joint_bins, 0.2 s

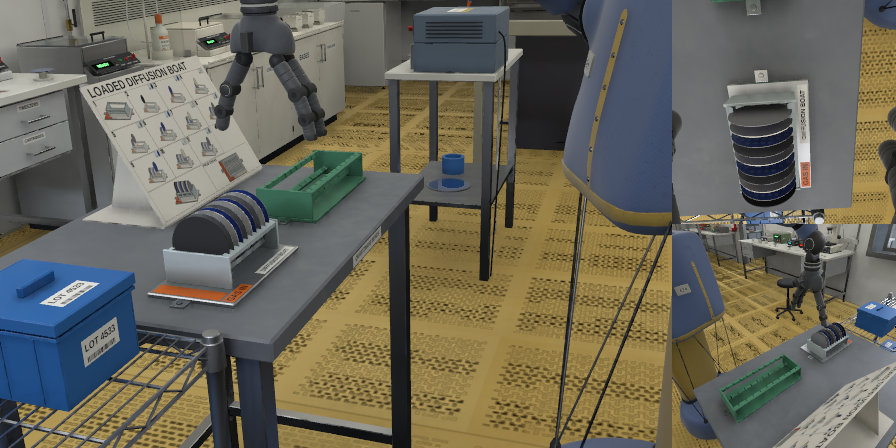R joints 127 8 -114 95 -68 34 25, 737 99 223, 0 0 -100, -88 48 0, 152, tips 0 -92 177, 15 91 178, -15 90 178. Torso joints 608. Base. Camera 629 1397 505, 0 -94 -34, -100 1 -4

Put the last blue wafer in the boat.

done
